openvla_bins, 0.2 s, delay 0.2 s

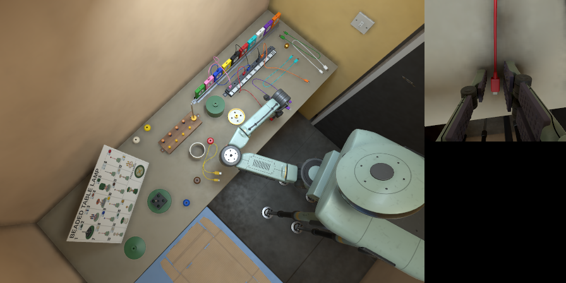R 320 -140 1497, 1 25 97, 82 -56 14, 24. Base. Camera 1440, 1 -23 -97

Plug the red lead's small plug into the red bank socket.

128 128 128 128 128 128 0 128 128 128
